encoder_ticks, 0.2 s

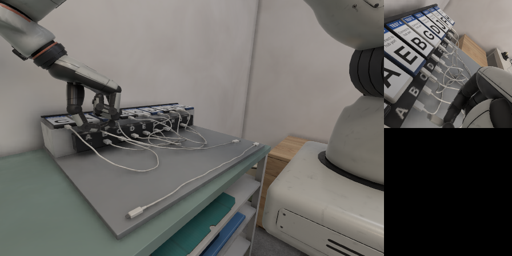R joints -32 47 70 -65 112 96, 616 216 97, -8 -4 -100, -7 -100 4, 0, tips 23 57 155, 26 74 157, 9 64 89, -14 61 79, -31 60 72. Torso joints 507. Base. Camera 123 427 254, 62 -74 -27, -76 -65 5
1678,2586,2846,1313,3319,3136,0,23,57,155,26,74,157,9,64,89,-14,61,79,-31,60,72,507,0,0,2048

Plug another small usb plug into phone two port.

1702,2643,2746,1288,3390,3098,0,28,77,144,30,56,146,9,65,88,-15,62,79,-31,60,72,507,0,0,2048
